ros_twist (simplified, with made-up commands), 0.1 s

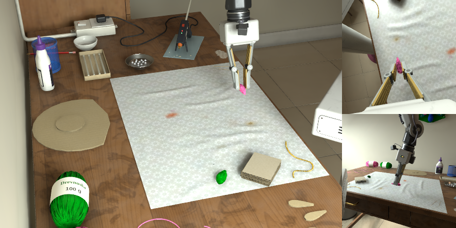R 395 69 70, -20 19 -96, 73 69 -1, 17. Camera -101 1271 805, 44 -71 -55, -86 -51 -2

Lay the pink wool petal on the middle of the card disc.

twist: {linear: {x: 0.160, y: 0.147, z: 0.011}, angular: {x: 0.07, y: 0.06, z: -0.70}}
gripper: {position: 0.016}
